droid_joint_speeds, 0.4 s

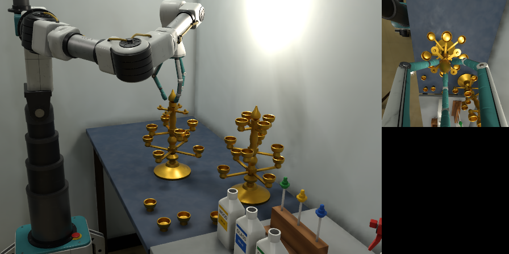R joints 81 61 -67 110 -90 105 -106, 447 -251 292, 0 0 -100, 90 -43 0, 39, tips 0 -26 199, 22 13 200, -22 13 200. Torso joints 372. Base. Camera -6 -1597 719, 34 87 -35, 93 -35 2

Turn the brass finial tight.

[0.03, 0.01, -0.04, 0.00, 0.02, -0.03, -1.57, 0.78, 0.000, 0.000, 0.000, 0.000, 0.000, 0.000, 0.000, 0.000, 0.000, -0.001, 0.000, 0.000, 0.000]
